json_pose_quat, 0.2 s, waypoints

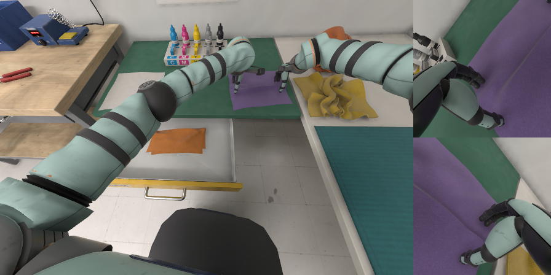R 744 -195 822, -7 -1 -100, 99 12 -7, 60, tips 13 3 105, 18 75 105, 3 76 105. L 714 -11 820, -7 -1 -100, -99 -7 7, 60, tips 13 -3 104, 18 -76 105, 4 -76 105. Base. Head 10 46. Camera 200 13 1244, 48 12 -87, 17 -98 -4
{"right": {"position": [0.744, -0.195, 0.822], "rotation": [0.024, -0.662, -0.748, 0.026], "gripper": 0.060, "thumb": [0.013, 0.003, 0.105], "index": [0.018, 0.075, 0.105], "middle": [0.003, 0.076, 0.105]}, "left": {"position": [0.714, -0.011, 0.820], "rotation": [0.027, 0.731, -0.681, -0.025], "gripper": 0.060, "thumb": [0.013, -0.003, 0.104], "index": [0.018, -0.076, 0.105], "middle": [0.004, -0.076, 0.105]}, "base": [0.000, 0.000, 0.000], "head": [0.175, 0.802]}

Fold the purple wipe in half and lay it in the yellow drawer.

{"right": {"position": [0.744, -0.195, 0.819]}, "left": {"position": [0.714, -0.010, 0.817], "thumb": [0.013, -0.004, 0.104], "index": [0.018, -0.075, 0.105]}}
